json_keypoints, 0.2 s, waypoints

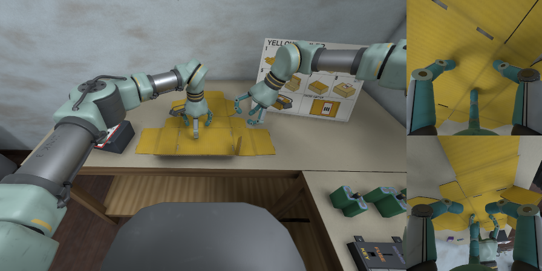R 575 -161 93, 3 36 -93, -68 69 25, 44, tips 0 -30 133, 26 15 133, -26 15 133. L 594 26 17, 0 -1 -100, 51 86 -1, 79, tips 0 47 147, 41 -23 146, -41 -24 146. Base. Head 0 48. Camera 101 -1 516, 67 0 -74, 0 -100 0
{"right": {"points": [571.4, -204.1, 204.7, 597.0, -182.7, 85.1, 553.8, -138.4, 100.8], "thumb": [0.0, -29.8, 132.7], "index": [25.8, 15.0, 132.6], "middle": [-26.0, 15.2, 132.6]}, "left": {"points": [594.2, 27.2, 137.2, 619.3, 68.8, 16.8, 569.0, -16.1, 17.5], "thumb": [0.0, 47.2, 146.6], "index": [41.0, -23.4, 146.1], "middle": [-41.1, -24.1, 146.4]}, "base": [0.0, 0.0, 0.000], "head": [0.001, 0.839]}

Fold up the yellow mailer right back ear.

{"right": {"points": [602.8, -205.3, 183.3, 614.5, -196.4, 60.0, 594.9, -138.5, 78.9], "thumb": [0.0, -30.1, 132.4], "index": [25.9, 15.2, 132.5], "middle": [-26.1, 15.5, 132.7]}, "left": {"points": [592.7, 26.7, 119.7, 619.0, 70.1, -0.4, 566.1, -17.0, -0.2], "thumb": [0.0, 47.0, 147.4], "index": [43.7, -29.7, 148.3], "middle": [-40.1, -20.1, 147.3]}, "base": [-0.2, -0.3, 0.000], "head": [-0.001, 0.838]}
